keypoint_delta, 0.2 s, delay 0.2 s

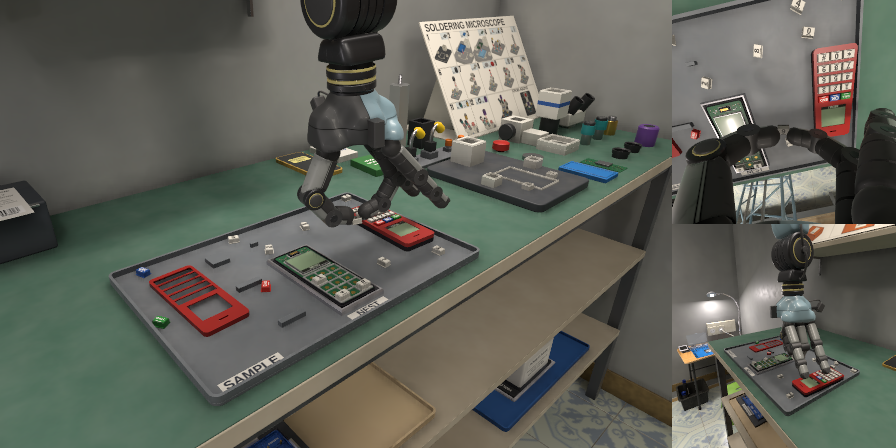R 29 289 603, 6 100 4, 89 -7 45, 8, tips 0 -17 158, 30 115 165, 0 14 160, -30 121 161. Camera 345, 0 44 90, 100 0 0

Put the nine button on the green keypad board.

R499514414504500497490501501t500501499i500505495m500498499r500500500
